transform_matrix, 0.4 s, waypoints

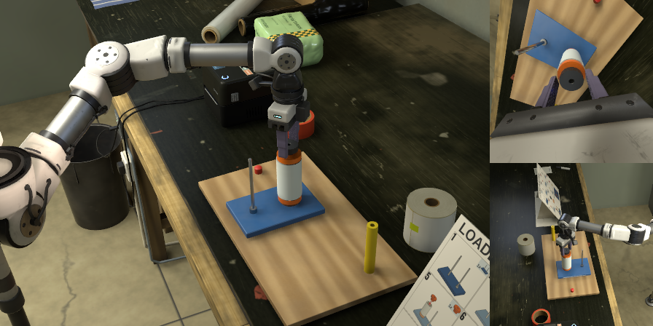R 794 236 194, 0 1 -100, 53 85 0, 52. Camera 605 -952 995, 6 82 -57, 99 -11 -6
matrix: -0.849 0.529 -0.005 0.794 0.529 0.849 0.005 0.236 0.007 0.002 -1.000 0.194; gripper: 0.052

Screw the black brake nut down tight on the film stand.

gripper: 0.012
